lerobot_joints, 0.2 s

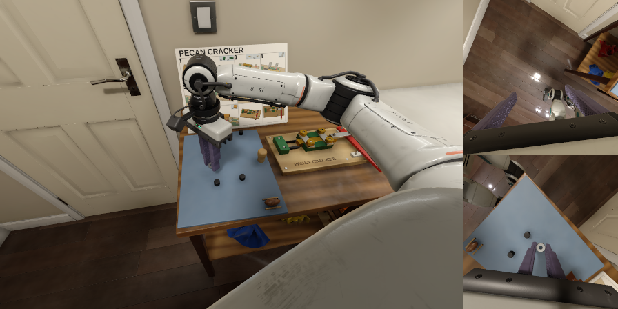R joints 81 36 -77 99 -96 99 134, 469 -157 51, 0 0 -100, 96 29 0, 23. L joints 146 73 -123 118 113 -102 62, 347 349 190, 0 0 -100, 33 -94 0, 128. Torso joints 324. Base. Head -29 46. Camera 140 -40 444, 61 -34 -72, -49 -87 0
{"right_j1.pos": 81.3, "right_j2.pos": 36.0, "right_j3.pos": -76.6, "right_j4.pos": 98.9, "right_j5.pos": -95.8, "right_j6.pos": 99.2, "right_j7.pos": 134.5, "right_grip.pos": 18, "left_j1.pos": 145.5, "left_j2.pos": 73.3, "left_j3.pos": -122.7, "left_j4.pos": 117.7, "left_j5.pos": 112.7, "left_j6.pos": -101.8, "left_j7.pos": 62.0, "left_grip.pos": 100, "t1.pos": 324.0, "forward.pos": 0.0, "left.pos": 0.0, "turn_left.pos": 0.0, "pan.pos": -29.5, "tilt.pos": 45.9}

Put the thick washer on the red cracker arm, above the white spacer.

{"right_j1.pos": 83.9, "right_j2.pos": 40.3, "right_j3.pos": -74.2, "right_j4.pos": 100.6, "right_j5.pos": -92.5, "right_j6.pos": 102.5, "right_j7.pos": 131.9, "right_grip.pos": 7, "left_j1.pos": 145.6, "left_j2.pos": 73.2, "left_j3.pos": -122.7, "left_j4.pos": 117.8, "left_j5.pos": 112.7, "left_j6.pos": -101.8, "left_j7.pos": 62.1, "left_grip.pos": 100, "t1.pos": 324.0, "forward.pos": 0.0, "left.pos": 0.0, "turn_left.pos": 0.0, "pan.pos": -29.5, "tilt.pos": 45.9}
